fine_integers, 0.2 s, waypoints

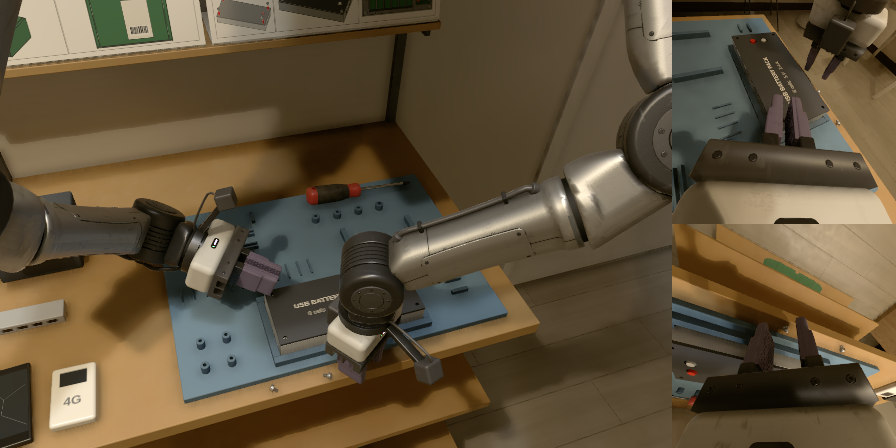R -134 27 43, 0 0 -100, -59 81 0, 30. L 4 119 83, -47 -82 -32, -87 49 0, 8. Base. Camera -503 213 688, 67 -25 -69, -31 -95 4
-13359,2730,4291,9715,-29861,-24,2994,415,11871,8338,9879,-16964,7110,784,0,0,0

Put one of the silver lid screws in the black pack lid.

-13364,2730,4294,9716,-29860,-24,2994,257,11883,7633,9833,-17035,7065,0,-69,-68,4
